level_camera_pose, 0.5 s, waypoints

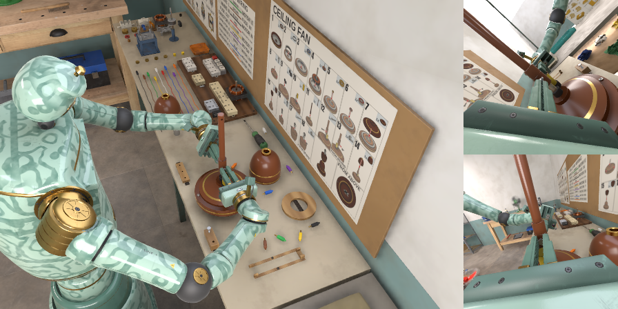R -25 938 891, -42 -2 91, 91 1 42, 10. L -49 943 953, 36 0 -93, -45 88 -18, 2. Base. Camera 1103, 0 70 72, 100 1 0
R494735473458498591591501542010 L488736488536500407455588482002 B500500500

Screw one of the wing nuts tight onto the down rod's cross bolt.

R494734473458498591591501542000 L488736488537500407455588482035
